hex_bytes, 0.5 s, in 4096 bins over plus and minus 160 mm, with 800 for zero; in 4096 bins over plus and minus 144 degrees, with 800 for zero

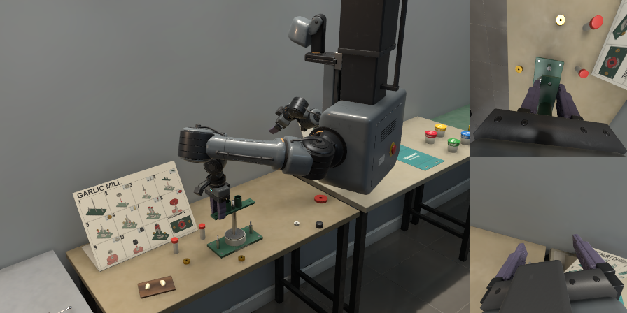R 160 779 1989, -34 58 74, 52 -54 66, 94. L -99 936 1493, 0 100 0, -58 0 82, 34. Base. Camera 1919, -2 43 90, 100 4 0

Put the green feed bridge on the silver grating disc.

8008008008008008000007FF7FE92D802809800FF6800800800
